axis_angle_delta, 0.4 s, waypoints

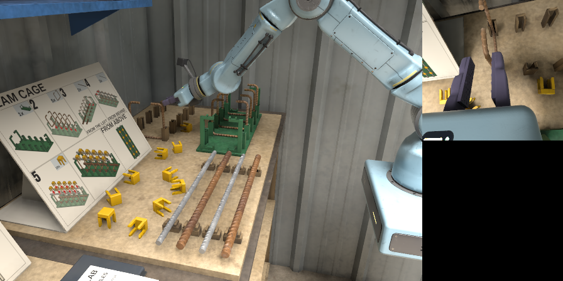R 776 -120 156, 91 -2 -42, 0 -100 5, 24. Base. Camera 376 880 468, 24 -89 -39, -97 -26 0

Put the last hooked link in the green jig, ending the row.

position: 3.9 0.4 -1.8; gripper: 2.4
